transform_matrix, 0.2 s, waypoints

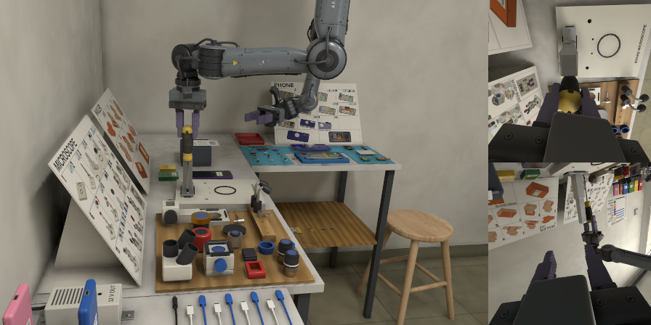R 313 -114 190, 42 91 -6, -91 42 0, 46. L 390 274 214, 1 -3 -100, -97 -23 0, 31. Base. Camera -113 1353 515, 28 -91 -31, -95 -31 5
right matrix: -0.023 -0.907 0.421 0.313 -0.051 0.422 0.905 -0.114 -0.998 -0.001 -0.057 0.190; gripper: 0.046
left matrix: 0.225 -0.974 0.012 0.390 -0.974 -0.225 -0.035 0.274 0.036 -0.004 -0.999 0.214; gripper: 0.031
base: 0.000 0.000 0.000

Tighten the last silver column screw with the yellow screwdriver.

right matrix: -0.024 -0.907 0.421 0.313 -0.052 0.422 0.905 -0.114 -0.998 0.000 -0.058 0.190
left matrix: 0.069 -0.997 0.014 0.390 -0.997 -0.070 -0.039 0.273 0.040 -0.011 -0.999 0.211; gripper: 0.022
